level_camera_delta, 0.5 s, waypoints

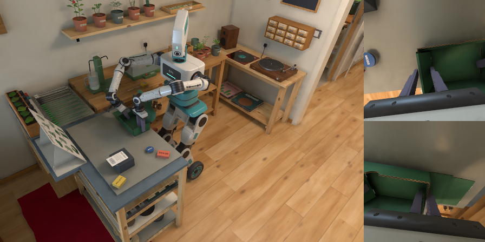R -368 1277 1585, 32 91 26, -66 1 75, 13. L -239 1255 1431, 3 100 -3, -65 4 76, 40. Base. Camera 1307, 3 63 77, 100 -5 0

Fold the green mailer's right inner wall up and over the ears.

R500505503502500501501 L504506496498500498484 B500500500
